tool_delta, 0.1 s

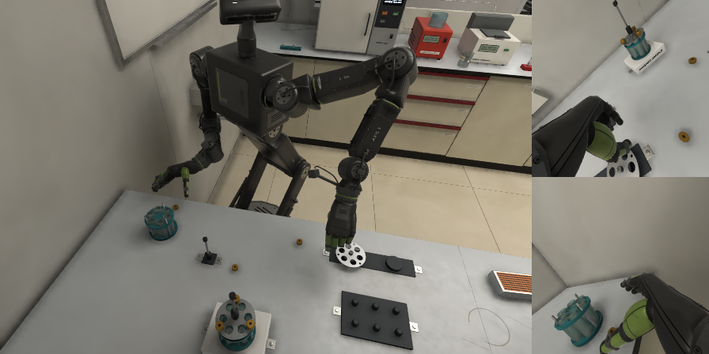R -333 767 737, -19 37 -91, -98 -16 14, 96, tips 15 -12 123, 21 106 124, 4 106 125, -13 107 122, -28 104 102. L 196 719 493, -1 100 -1, 30 1 95, 17, tips 15 -25 124, 15 -70 125, 6 -43 74, -10 -40 66, -21 -39 60. Base. Camera 824, 1 69 73, 100 -1 0

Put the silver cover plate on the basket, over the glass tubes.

R500500500500500500500r500500500 L452526505499499486500t500500500i500501500m500500500r500500499l500500500 B500500500
